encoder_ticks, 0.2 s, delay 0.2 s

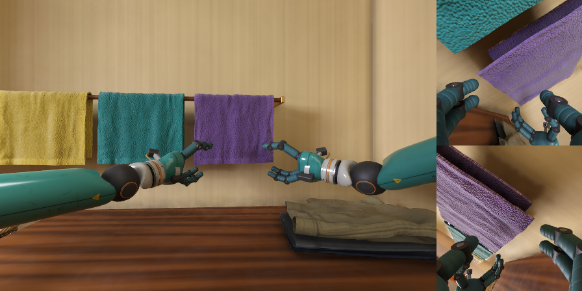R joints 90 63 -85 66 -119 -36 -6, 767 -203 953, 74 66 12, 47 -38 -80, 79, tips 0 -49 146, 12 47 147, -12 47 147. L joints 78 35 -46 68 -141 -8 -15, 765 -1 953, 73 -67 13, -47 -34 81, 79, tips 0 49 145, 12 -47 146, -12 -47 146. Torso joints 395. Base. Head -4 0. Camera 187 -6 994, 100 -7 0, -7 -100 0
3072,2764,1087,2800,698,1636,1978,79,0,-49,146,12,47,147,-12,47,147,2930,2450,1521,2821,443,1958,1873,79,0,49,145,12,-47,146,-12,-47,146,395,0,0,2048,2001,2047

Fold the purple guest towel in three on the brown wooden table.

3100,2712,1055,2696,664,1610,2047,80,0,-48,146,12,47,147,-12,48,147,2991,2449,1443,2733,456,1895,1927,79,0,49,145,12,-47,146,-12,-47,146,395,0,0,2048,2001,2049
